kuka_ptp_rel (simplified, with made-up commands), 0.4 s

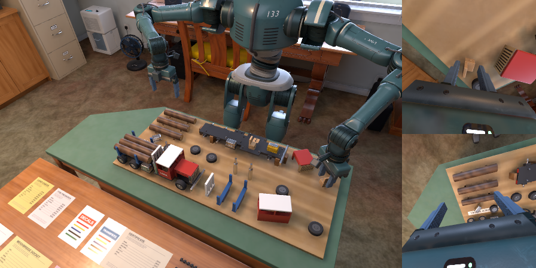R joints 84 71 -88 121 -94 88 -130, 375 -298 188, 0 0 -100, 0 100 0, 110. L joints 79 68 -107 93 -96 63 -24, 425 409 45, 0 0 -100, -77 -64 0, 41. Torso joints 497. Base. Camera 1116 342 845, -61 -39 -69, -49 87 -6

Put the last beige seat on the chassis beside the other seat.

L: PTP_REL {A1 -1.29, A2 -0.79, A3 -0.26, A4 -1.07, A5 -0.27, A6 -1.45, A7 -0.02}
